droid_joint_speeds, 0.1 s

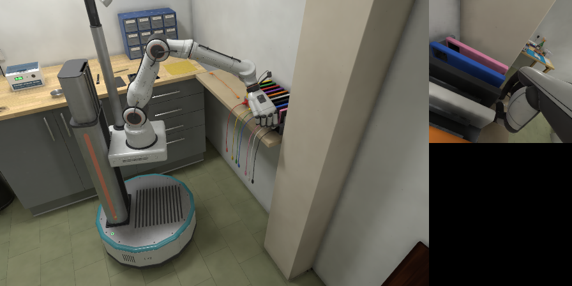R joints 7 19 94 -56 60 78, 700 -175 925, 17 5 -98, 23 -97 -1, 1, tips 24 51 155, 25 82 158, 9 64 89, -14 61 79, -32 59 72. Torso joints 392. Base. Camera 241 -1273 1728, 13 78 -61, 98 -18 -1

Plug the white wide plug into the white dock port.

[0.01, -0.07, 0.10, -0.03, -0.07, -0.02, 1.00, 0.000, 0.000, 0.000, 0.000, 0.000, 0.000, 0.000, 0.000, 0.000, 0.000, 0.000, 0.000, 0.000, 0.000, 0.000, 0.000, 0.000, 0.000, 0.00]
